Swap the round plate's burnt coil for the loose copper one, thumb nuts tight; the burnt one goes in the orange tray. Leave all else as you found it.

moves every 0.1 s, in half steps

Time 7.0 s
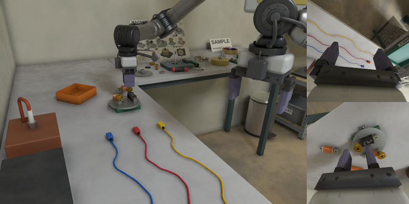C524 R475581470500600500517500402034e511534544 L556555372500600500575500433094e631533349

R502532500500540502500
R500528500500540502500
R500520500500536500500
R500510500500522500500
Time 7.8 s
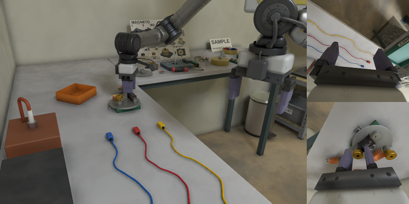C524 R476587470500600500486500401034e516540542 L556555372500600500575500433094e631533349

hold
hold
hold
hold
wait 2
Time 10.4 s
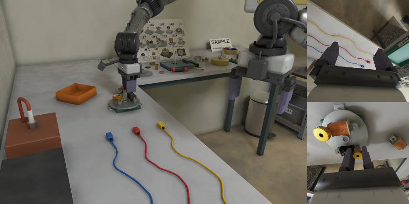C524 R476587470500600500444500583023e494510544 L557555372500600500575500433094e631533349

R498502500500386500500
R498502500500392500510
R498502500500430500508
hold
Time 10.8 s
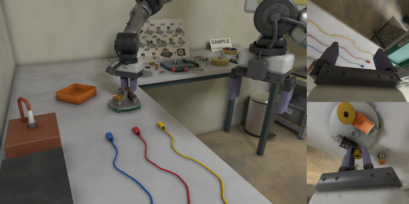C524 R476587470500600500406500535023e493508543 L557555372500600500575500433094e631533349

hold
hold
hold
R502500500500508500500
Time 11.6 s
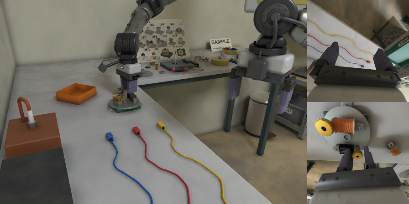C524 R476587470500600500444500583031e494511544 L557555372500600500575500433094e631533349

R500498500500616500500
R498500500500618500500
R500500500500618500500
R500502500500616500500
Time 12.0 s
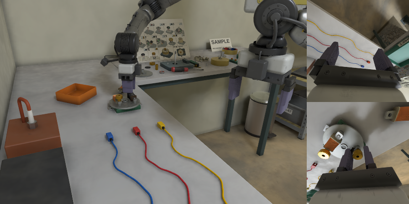C524 R475587470500600500525500597031e496513544 L556555372500600500575500433094e631533349

R500500498500616500500
R500500500500616500500
R500500500500618500500
R500500500502618500500
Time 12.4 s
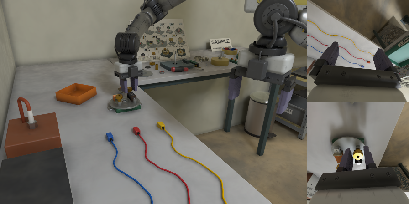C524 R475587470500600500589500546031e498517545 L556555372500600500575500433094e631533349

R500500500502616500500e520532500
R500500498500616500500
R502502500500616500500
R500500500500616500500
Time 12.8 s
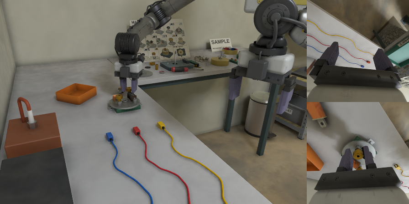C524 R475587470500600500597500476031e503523545 L557555372500600500575500433094e631533349

R500500500500618500500
R500500500500618500500
R500500500500616500500
R500500500500616500500e538548489
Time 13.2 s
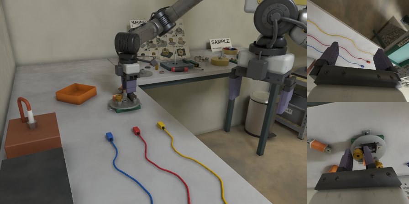C524 R475587470500600500538500407031e508531544 L556555372500600500575500433094e631533349

R500500500500616500500
R502502500502616500500
R500502500502616500500
R500500500500616500500
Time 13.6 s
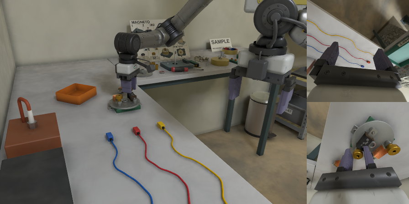C524 R475587470500600500456500410031e517542540 L556555372500600500575500433094e631533349

R500500500500616500500
R500500500500616500500
R500500498500616502500
R500500498502608502500
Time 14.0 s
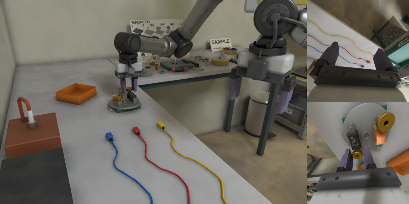C524 R475587470500600500404500472031e527553532 L556555372500600500575500433094e631533349

R502500500502570500500
R500500500500528500500
hold
R498500500500500500469
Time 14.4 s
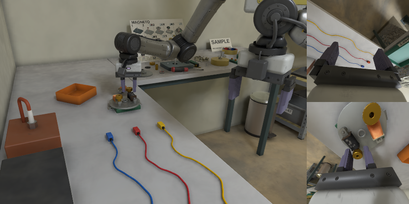C524 R475587470500600500400500493031e532556528 L556555372500600500575500433094e631533349

hold
hold
hold
hold
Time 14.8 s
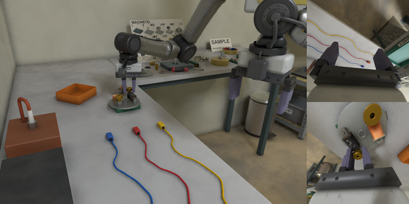C524 R476587470500600500400500493024e531556528 L557555372500600500575500433094e631533349

hold
hold
hold
R498500502500452500500
R498500500500406500500
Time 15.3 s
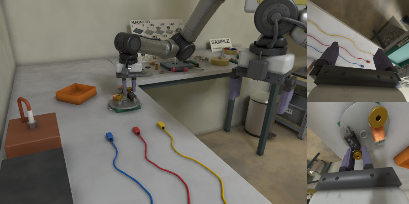C524 R476587470500600500404500472023e530555529 L557555372500600500575500433094e631533349

R498500502500384500500e447448555
R498500500500384500500
R498500500500382500500
R498500500500382500500
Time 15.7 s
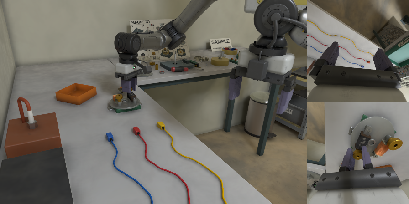C524 R476587470500600500447500415023e520545539 L557555372500600500575500433094e631533349

R498500500500382500500
R498500500500382500500
R498500500500382500500
R498500500500382500500
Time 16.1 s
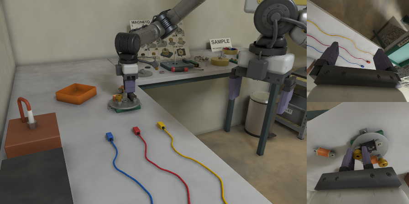C524 R476587470500600500537500407023e510534544 L557555372500600500575500433094e631533349

R498500500500382500500
R498500500500382500500
R498500500500382500500
R498500500500382500500
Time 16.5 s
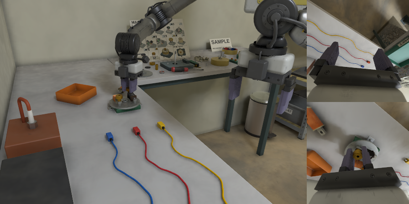C524 R476587470500600500594500466023e504525545 L557555372500600500575500433094e631533349

R498500500500382500500
R498500500500384500500
R498500500500382500500
R498500500500382500500
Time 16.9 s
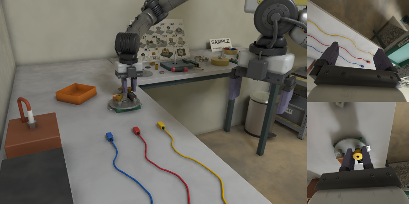C524 R476587470500600500589500546023e499518545 L557555372500600500575500433094e631533349

R500500500500382500500
R500500500500382500500
R500500500500382500500
R500500500500384500500
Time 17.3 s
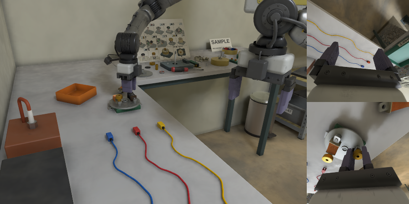C524 R476587470500600500525500597023e496514544 L556555372500600500575500433094e631533349

R500500500500384500500
R500500500500382500500
R500500500500382500500
R500502500500384500500
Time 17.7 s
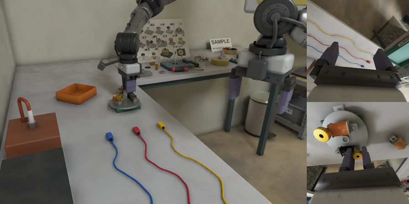C524 R476587470500600500444500583023e494510544 L556555372500600500575500433094e631533349

R500502500500384500500
R500502502500392500510
R500502502500430500508
R500502502500472500500
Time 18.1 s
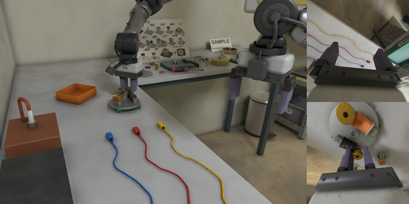C524 R476587470500600500407500536032e493508543 L556555372500600500575500433094e631533349

R500500500
R498498500500508500500
R498500498500546500500
R500500500500588500500
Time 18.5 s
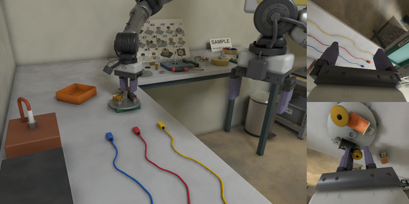C524 R475587470500600500416500554031e493508543 L556555372500600500575500433094e631533349

R502500500500612500500
R500500500500618500500e512518504
R500500500500618500500
R502500500500618500500
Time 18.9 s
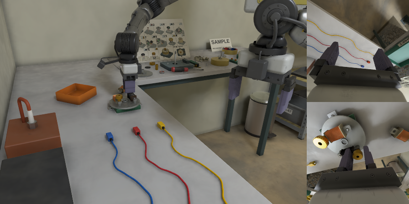C524 R475587470500600500483500599031e495511544 L557555372500600500575500433094e631533349

R500500500500616500500
R500500500500616500500
R500500500500616500500
R500500500500616500500
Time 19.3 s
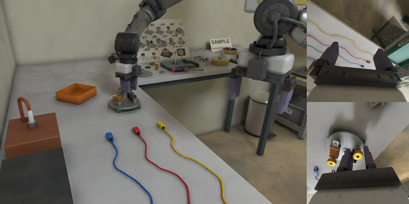C524 R476587470500600500562500579031e497514545 L556555372500600500575500433094e631533349

R500500500500616500500
R500500500500618500500
R500500500500618500500e520530502
R500500500500616500500
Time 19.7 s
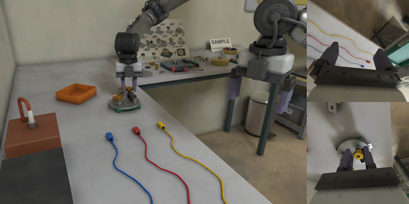C524 R475587470500600500600500507031e500519545 L556555372500600500575500433094e631533349

R502500500500616500500
R500500500500616500500
R500500500500616500500
R500500500500616500500
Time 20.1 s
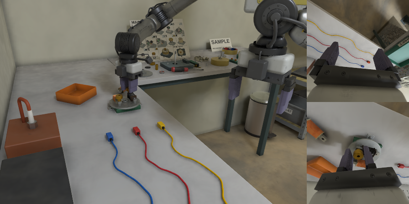C524 R475587470500600500572500430031e505526545 L556555372500600500575500433094e631533349

R500500498500618500500
R500502500500616500500
R500500500500616500500
R500500500500616500500
